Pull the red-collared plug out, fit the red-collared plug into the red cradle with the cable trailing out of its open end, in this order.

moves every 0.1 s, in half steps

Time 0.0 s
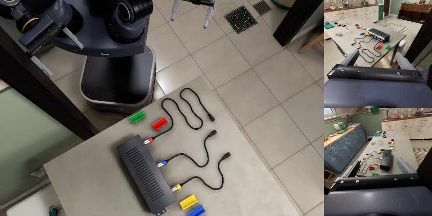C572 R430687347570530435431506428110e345653447 L524715399473532409405508531110e476652459

hold
L496502491500502500500
L490506473503504499500
L483514449508508498500
L475520426511514497500
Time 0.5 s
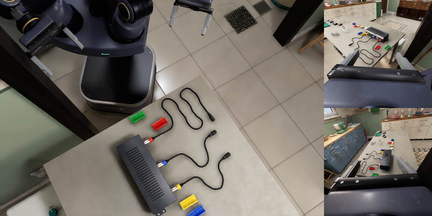C572 R430687347570530435431506428110e345653447 L521717390468536412407507536110e477652458

L470526411511516497500
L468530403514516496500
L466532402515518495500
L466532402513518494500
L468534403513518494500
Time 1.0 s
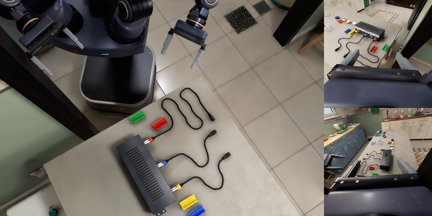C572 R430687347570530435431506428110e345653447 L512726364456548424415505553110e488651449

L466536402513520494460
L466538407513520494460
L466540407514518492460
L467542408512520491500
L466544410512520491460
